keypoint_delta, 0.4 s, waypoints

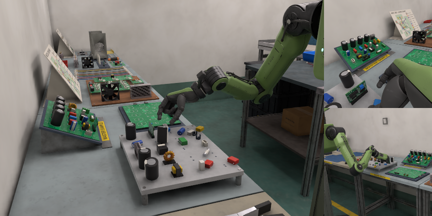R 8 368 946, -46 75 -48, -74 -2 68, 26, tips 15 19 124, 15 75 125, 6 44 74, -10 40 66. Base. Camera 414, -1 33 94, 100 2 0

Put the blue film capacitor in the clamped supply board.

R495533500506505505512507498t500500500i500500500m500500500r500500500
